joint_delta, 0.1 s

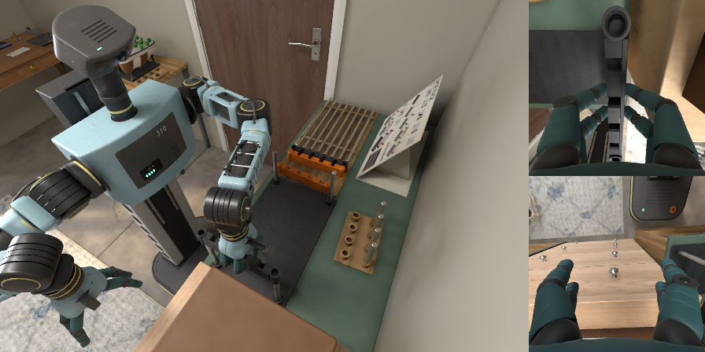R joints 136 96 -110 135 -74 111 133, 302 -342 254, 0 0 -100, 0 100 0, 112, tips 19 -66 131, 19 66 131, -19 66 131, -19 -66 131. L joints 96 -6 -84 63 93 -98 162, 471 -90 217, -1 2 -100, 5 -100 -2, 17, tips 19 15 130, 19 -18 131, -19 -18 130, -19 15 130. Torso joints 619. Base. Camera 707 -274 835, -41 52 -75, 83 55 -7

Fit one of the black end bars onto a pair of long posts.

R500501500500500500499500t500500500i500500500m500500500r500500500 L480505490513486518506485t500472485i500545466m500544468r500459469 B500500500
